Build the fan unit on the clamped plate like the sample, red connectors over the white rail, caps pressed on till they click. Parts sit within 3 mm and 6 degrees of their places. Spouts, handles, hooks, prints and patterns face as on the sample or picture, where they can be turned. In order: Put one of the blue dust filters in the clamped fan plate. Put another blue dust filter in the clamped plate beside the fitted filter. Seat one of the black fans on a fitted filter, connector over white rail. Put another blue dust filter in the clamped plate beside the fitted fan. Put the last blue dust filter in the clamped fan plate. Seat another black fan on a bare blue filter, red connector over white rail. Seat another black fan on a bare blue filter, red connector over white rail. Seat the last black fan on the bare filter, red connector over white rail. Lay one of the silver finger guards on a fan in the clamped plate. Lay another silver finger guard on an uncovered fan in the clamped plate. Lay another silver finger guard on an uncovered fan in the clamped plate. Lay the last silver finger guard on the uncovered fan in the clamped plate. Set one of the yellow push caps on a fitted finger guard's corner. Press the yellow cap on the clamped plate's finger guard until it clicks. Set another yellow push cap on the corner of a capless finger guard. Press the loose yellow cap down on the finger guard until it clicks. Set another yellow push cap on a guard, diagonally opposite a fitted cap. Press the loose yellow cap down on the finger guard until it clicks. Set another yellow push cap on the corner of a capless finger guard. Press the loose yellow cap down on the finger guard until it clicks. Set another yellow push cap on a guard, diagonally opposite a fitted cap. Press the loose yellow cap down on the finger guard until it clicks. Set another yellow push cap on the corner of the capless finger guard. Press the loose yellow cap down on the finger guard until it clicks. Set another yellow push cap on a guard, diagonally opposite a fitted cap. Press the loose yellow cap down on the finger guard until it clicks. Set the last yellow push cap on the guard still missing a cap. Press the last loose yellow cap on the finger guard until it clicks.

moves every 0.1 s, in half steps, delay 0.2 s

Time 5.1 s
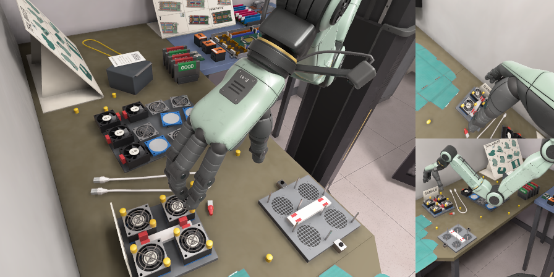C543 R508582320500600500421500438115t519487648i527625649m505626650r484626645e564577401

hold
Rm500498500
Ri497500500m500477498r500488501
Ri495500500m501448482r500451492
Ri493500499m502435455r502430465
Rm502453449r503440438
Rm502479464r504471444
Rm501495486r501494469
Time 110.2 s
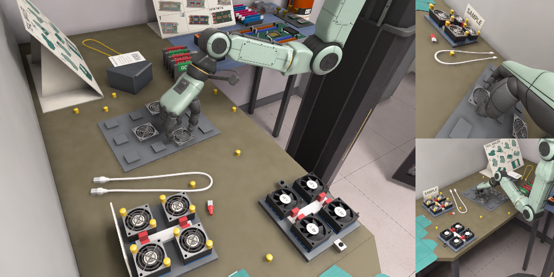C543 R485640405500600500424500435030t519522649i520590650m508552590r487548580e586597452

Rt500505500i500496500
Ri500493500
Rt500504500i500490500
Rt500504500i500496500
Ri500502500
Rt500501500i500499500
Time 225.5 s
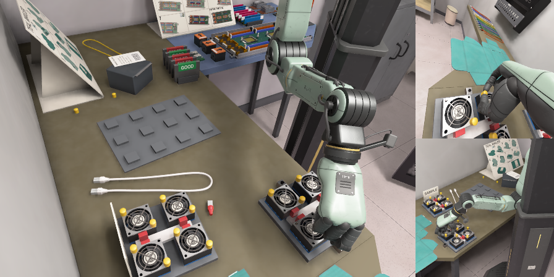C543 R568635327500600500487500401001t522541628i525568631m508554576r487552568e558595442

hold
hold
hold
Rt500502500i500498499
Rt500501500i500499500
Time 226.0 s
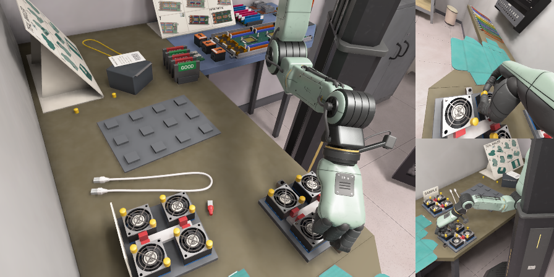C543 R568635327500600500487500401001t522541628i525568631m508554576r487552568e558595442

Rt500499500i500501500
hold
Rt500499499i500501499
Rt500499500i500501500
Rt500495500i499505500
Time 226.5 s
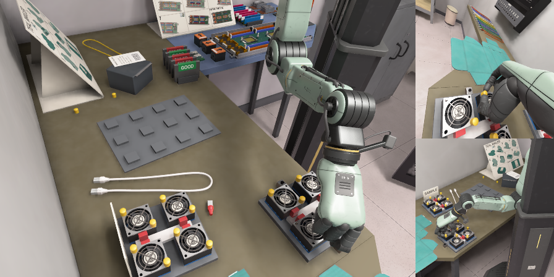C543 R568635327500600500487500401003t522539628i525570631m508554576r487552568e558595442

hold
Rt500498500i499504500m500499504r500498503
Rt500501500i500502500m500500507r500497507
Rm500500507r500497508
Rm500500507r500498507
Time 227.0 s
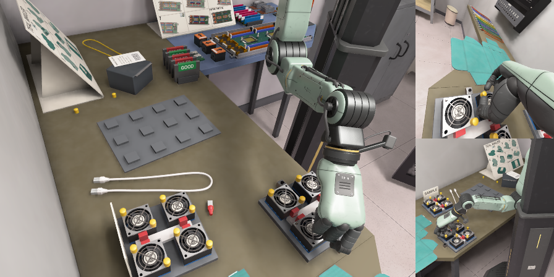C543 R568635327500600500487500401010t522536628i524575631m508553578r487551569e558595442

R500494500m500499506r500499505
R500484500m500499505r500500504
R502480499
R500484496m500500502
R501490490
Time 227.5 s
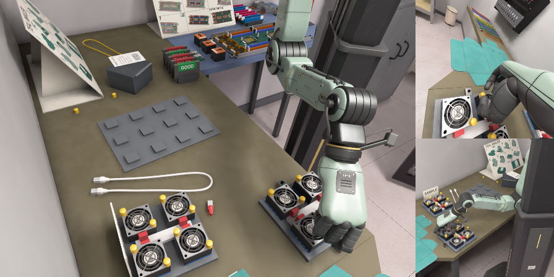C543 R568633327500600500487500401008t522537628i524576631m508552588r487548579e558595441

R500496484
R501506486
R500516493
R502520499
R499522503
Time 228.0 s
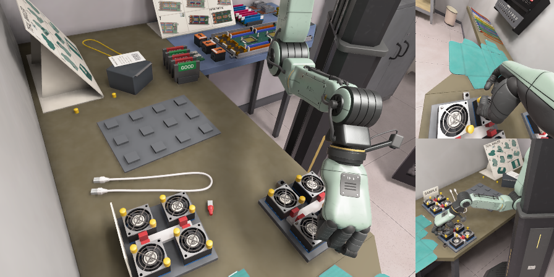C543 R568632324500600500487500401009t522537628i524576631m508552590r487549580e558594438

R499526503t500500502
R498532501
R497534499
Rt501498505
Rt501497507
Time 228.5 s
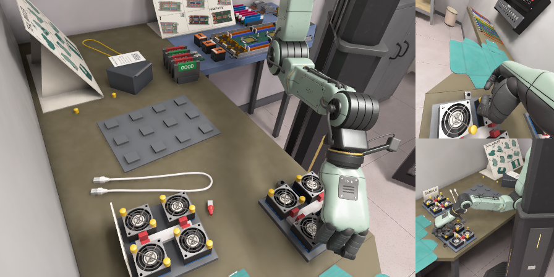C543 R569634324501600499488499401007t522539625i524576631m508552590r487549580e558594438

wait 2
R499514498t501497508
R497492502501498502500
R479470515501494502500t500496507
R458454534500492500500t500495504
R438464553500490500500t500500498
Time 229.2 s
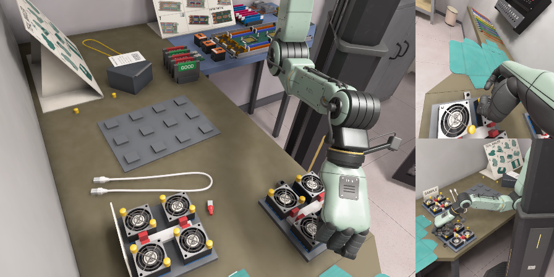C543 R568633324500600500488500401007t523538630i524576631m508552590r487549580e558594438

R424490564500488500500t500502496
R418506565500488500500
R417510563503490501500t499501498
R417510563503490501500
R418510565503488501500
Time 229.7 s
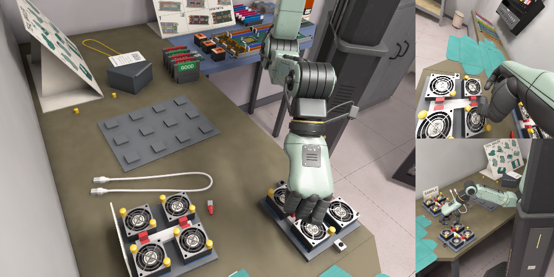C543 R551627338500600500498500400008t523537630i524576631m508552590r487549580e554596450

R419510567503488501500t500500499
R418508565501490502500
R418510565503490501500
R418510565503490501500
R418510565503490501500
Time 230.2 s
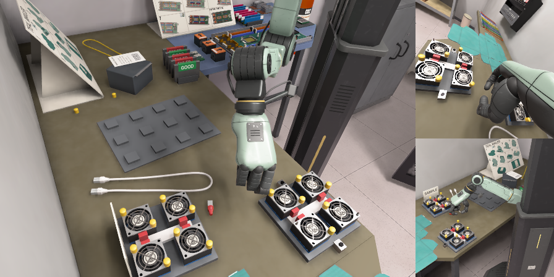C543 R528629357500600501509501400008t522537629i524576631m508552590r487549580e555597460

R418510565503490501500
R418510565503490501500
R415510564504490502500
R415510564505488501500
R415508564504488500500
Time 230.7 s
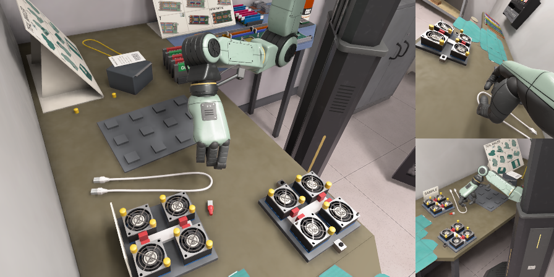C543 R505632375500600501519501402008t522537628i524576631m508552590r487549580e554597460

R415508564503490501500
R416510566504490502500
R418510565505490501500
R417508563504490500500
R415508564503488501500
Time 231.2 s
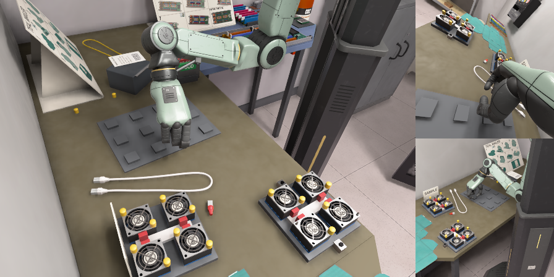C543 R482634393500600502529502404008t522537628i524576631m508552590r487549580e544596456

R413508565503488501500
R415508564504490500500
R418508565505490501500
R416508566504490502500
R418508565503490501500
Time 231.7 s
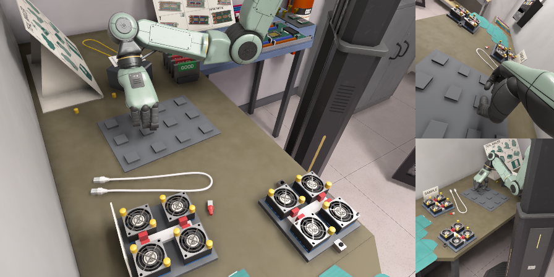C543 R459637412500600503539503408008t522537628i524576631m508552590r487549580e525592454

R421506567503490501500
R427506569503488501500
R442506562503486501500
R455504554503484501500
R463502552502482499500
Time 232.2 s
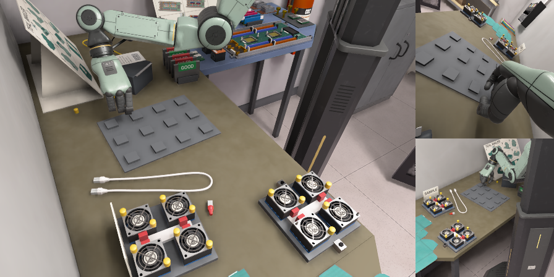C543 R439639429499600504547504412008t522537628i524576631m508552590r487549580e503582458

R465502555503480498500
R468502556503480498500
R473502556502480499500
R476502549502482499500
R481502539502488499500
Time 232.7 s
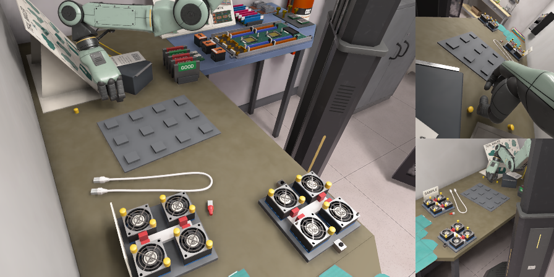C543 R426640446501600505563504423008t522537628i524576631m508552590r487549580e487571462

R490500522502494499500
hold
hold
hold
hold
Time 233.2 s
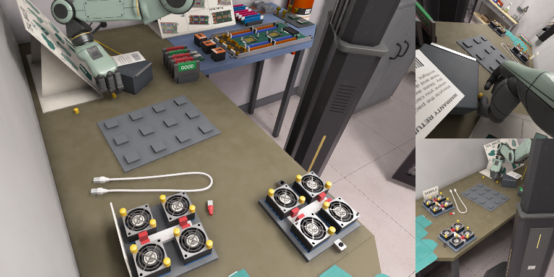C543 R422641455501600506571503430008t522537628i524576631m508552590r487549580e479562465

R500514500
R501528497
R501530497
R500526500
R500516500
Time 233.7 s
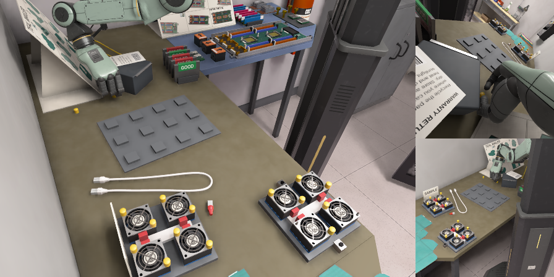C543 R422643455501600506571504430008t522537628i524576631m508552590r487549580e478561465

hold
hold
Rt500501500i500498500
Rt500504500i500495500
hold
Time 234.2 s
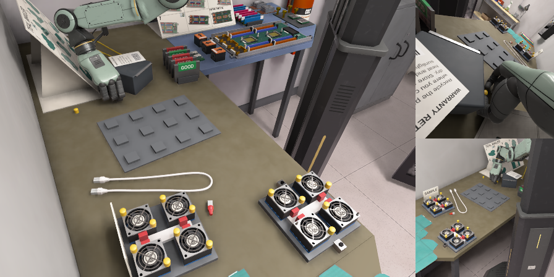C543 R422648455501600506571504430008t522537628i524576631m508552590r487549580e476559465

Ri501495500
Rt500502500i501495500
Rt500498500i500499500
Rt500500499i500498498m500500499r500500499
Rt501503498i501497497m500499496r500500496
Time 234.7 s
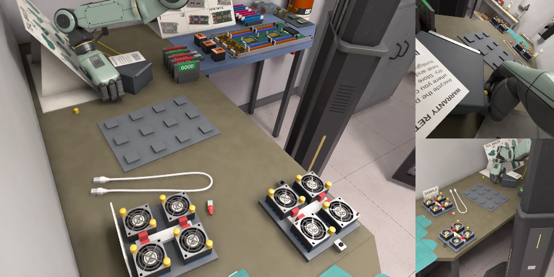C543 R422648455501600506571504430002t522540629i525569631m508552590r487549580e476559465

Ri501497498
Rt501505499i501496499m500500496r500500496
Rt500504499m500500496r500500497
Ri500496499m500500496r500500497
R500496500m500500496r500501497
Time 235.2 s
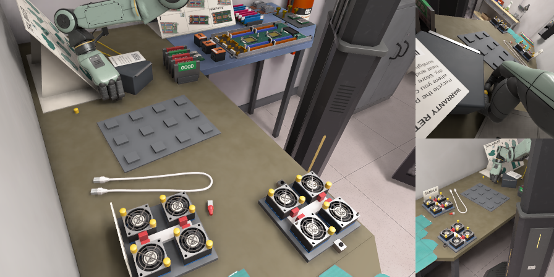C543 R422648455501600506571504430000t523541628i525569630m508552586r487549576e476559465

R500478500m500500496r500501497
R501462497
R509466481498510501500m500500497r500501497
R519478461499522503500
R525488448501530502500i501496498m500501498r500501497
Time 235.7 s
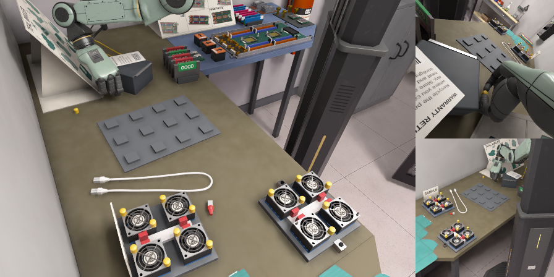C543 R422642454501600506570504429000t522541628i524569631m508552579r487550571e479562465

R530494441499534503500
R533498438499538503500
R539500440499538503500m500501499r500501500
R550498440497528502500
R565496434498514501500
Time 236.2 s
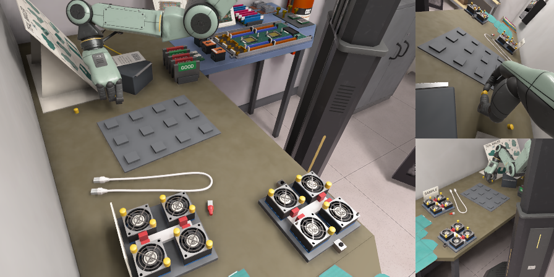C543 R430639439500600507545506411001t522541628i525569631m508553577r487551567e496578461

R578492435
R589490438499498498500
R594490442
R593490445499496498500
R593490445499494498500
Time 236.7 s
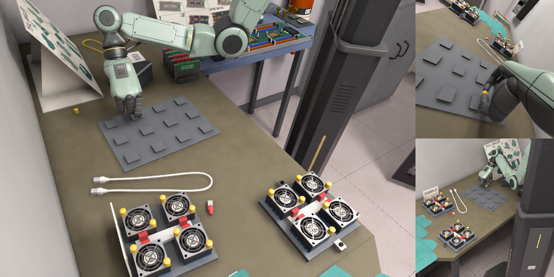C543 R451637421500600506536506407001t522541628i525569631m508554576r487552568e517589456

R592490443
R594492442498496497500
R595490444498496497500
R593490445498496497500
R593490445499496498500
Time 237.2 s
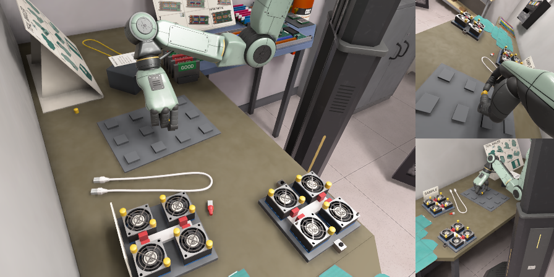C543 R477634405500600506540506409001t522541628i525569631m508554576r487552568e537595455

R593490445499496498500
R592490443498496497500
R592490443498496497500
R592490443497496499500
R592492443497496499500
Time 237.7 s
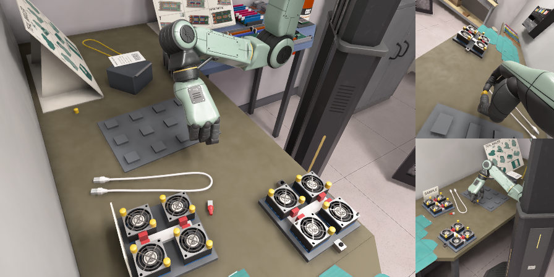C543 R503631390501600506543506410001t522541628i525569631m508554576r487552568e551597458

R594492442498496497500
R594492442498496497500t501504499
R592492443498496497500
R592494443498496497500
R594494442498496497500
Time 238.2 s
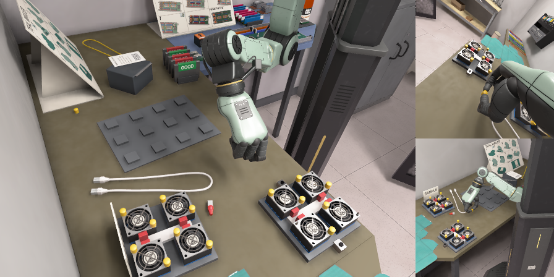C543 R529629374501600506547505412001t522541628i525569631m508554576r487552568e556597462

R594496442499496498500
R593498441497496499500
R594500440496496498500
R593500441498496497500
R593500441499496498500
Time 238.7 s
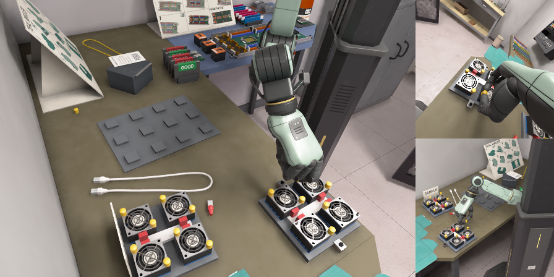C543 R553627360501600506550505413001t522541628i525569631m508554576r487552568e555597458

R595502441499496498500
R590506444498496497500
R581512448498496497500
R558520461
R532528476497498499500
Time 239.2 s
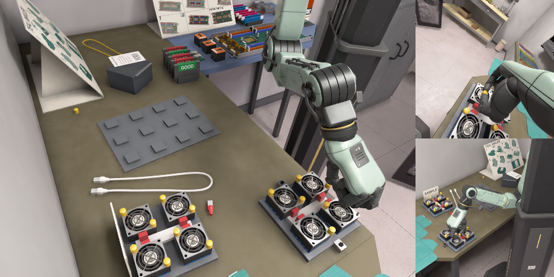C543 R581628343502600507554504416001t522541628i525569631m508554576r487552568e556596446

R514524489
R502512496
hold
hold
hold
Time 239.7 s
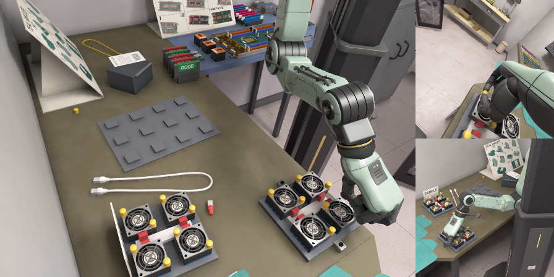C543 R588633339502600506555504416001t522541628i525569631m508554576r487552568e557595442

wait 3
R499500498
R500502496
R500504496
R500504496
R501504497
R499506498
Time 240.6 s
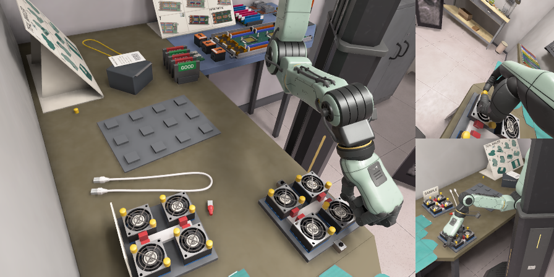C543 R587634338502600505555503416001t522541628i525569631m508554576r487552568e557595441

R500506500
R500504500
hold
R500502500t502504498
hold
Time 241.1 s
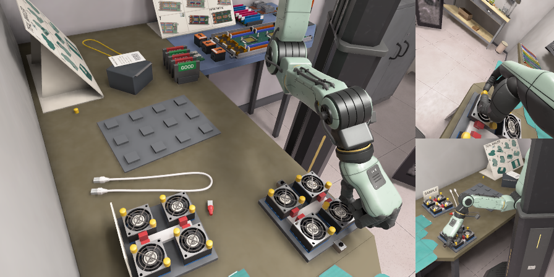C543 R587635338502600505555503416001t522541628i525569631m508554576r487552568e557595441

R500500500
Rt500503499i500497499
Rt500501500i500499500
Rt499500500i500501500
Rt500499500
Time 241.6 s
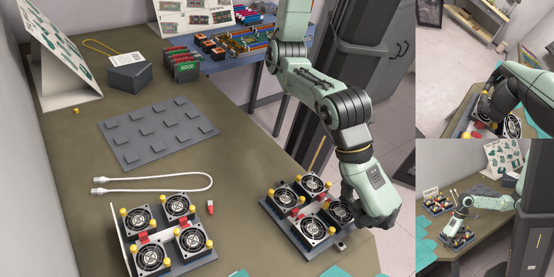C543 R587635338502600505555503416001t524541628i525569631m508554576r487552568e557595441

Rt500499500i500501499
Rt500498500
Rt500496500i500503500
Rt500495500i500504500
Rt500497500i500505500m500499503r500499503
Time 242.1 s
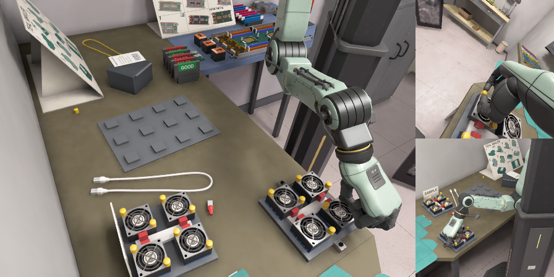C543 R587635338502600505555503416004t523540628i524571631m508554576r487552568e557595441

Rt499500500i499503500m500500507r500499506
Rm500500507r500499506
Rm500500507r500499506
R500498500m500499506r500499505
R501490502495500503500m500499505r500498505
